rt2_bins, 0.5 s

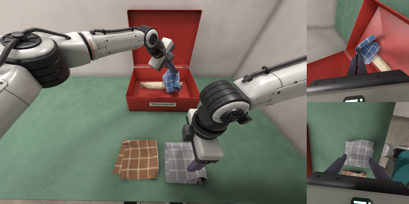R 288 -123 883, 0 0 -100, -100 2 0, 90. L 699 -104 983, 48 -49 -72, -50 52 -69, 4. Base. Head 0 46. Camera 151 0 1281, 70 0 -72, 0 -100 0

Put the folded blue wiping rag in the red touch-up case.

0 128 128 128 128 128 128 76 119 154 122 133 135 128 245 128 128 128 128 128
